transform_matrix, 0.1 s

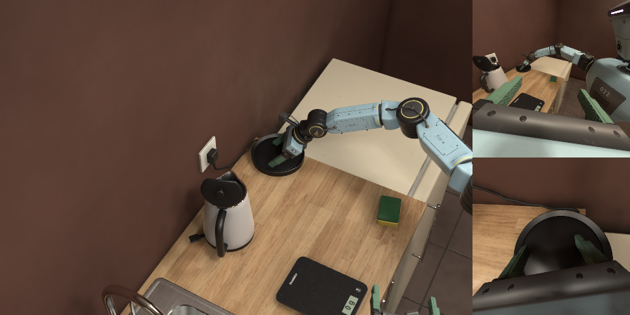R 426 -764 32, 58 -28 -76, -43 -90 0, 90. L 396 46 417, -37 -90 -25, -90 41 -16, 110. Camera 864 627 1619, -14 -66 -74, -97 25 -4
right matrix: 0.688 -0.433 0.583 0.426 -0.330 -0.901 -0.280 -0.764 0.647 0.000 -0.763 0.032; gripper: 0.090
left matrix: -0.248 -0.896 -0.369 0.396 -0.165 0.414 -0.895 0.046 0.955 -0.161 -0.250 0.417; gripper: 0.110

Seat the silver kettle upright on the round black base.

right matrix: 0.635 -0.554 0.538 0.438 -0.422 -0.833 -0.358 -0.754 0.646 0.000 -0.763 0.028
left matrix: -0.247 -0.896 -0.369 0.397 -0.166 0.414 -0.895 0.045 0.955 -0.160 -0.251 0.417
